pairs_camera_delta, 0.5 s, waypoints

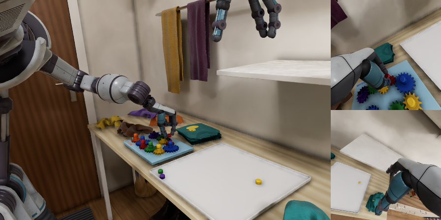R 182 -183 580, 8 96 27, 92 -17 35, 119, tips 21 -14 152, 30 130 154, 6 130 155. L 17 112 1217, 13 97 21, -82 23 -53, 6, tips 22 -39 153, 24 -76 155, 8 -55 83. Camera 518, -8 -96 -26

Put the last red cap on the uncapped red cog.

R: position x=+0 y=+0 z=+0 thumb thumb_x=+0 thumb_y=+0 thumb_z=+0 index index_x=+0 index_y=+0 index_z=+0 | L: position x=+1 y=+6 z=+4 rotation rx=+0.0 ry=-0.1 rz=+0.2 grip=-6 thumb thumb_x=+1 thumb_y=-5 thumb_z=-1 index index_x=+1 index_y=+4 index_z=-1 middle middle_x=+0 middle_y=+0 middle_z=+0
